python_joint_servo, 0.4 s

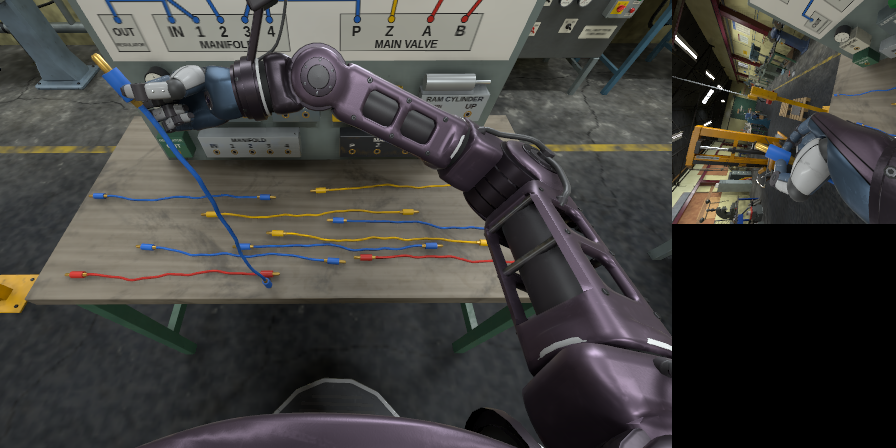R joints 74 13 -66 99 115 -32 85, 386 223 1274, -65 72 25, 59 68 -44, 3, tips 14 28 90, 15 49 92, 5 38 53, -9 36 47, -18 35 43. Torso joints 737. Base. Head 2 56. Camera 122 0 1446, 56 2 -83, 3 -100 0
arm.servo_j([1.289, 0.227, -1.150, 1.737, 2.000, -0.560, 1.489])
arm.gripper.move(0.003)
arm.move_thumb(0.014, 0.028, 0.090)
arm.move_index(0.015, 0.049, 0.092)
arm.move_middle(0.005, 0.038, 0.053)
arm.move_ring(-0.009, 0.036, 0.047)
arm.move_little(-0.018, 0.035, 0.043)
torso.move(0.737)
base.move(0.000, 0.000, 0.000)
head.move(0.027, 0.978)

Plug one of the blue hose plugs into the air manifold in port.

arm.servo_j([1.291, 0.221, -1.154, 1.730, 1.998, -0.559, 1.490])
arm.gripper.move(0.000)
arm.move_thumb(0.018, 0.052, 0.074)
arm.move_index(0.021, 0.025, 0.073)
arm.move_middle(0.005, 0.037, 0.053)
arm.move_ring(-0.009, 0.036, 0.046)
arm.move_little(-0.018, 0.034, 0.043)
base.move(0.010, 0.038, 0.002)
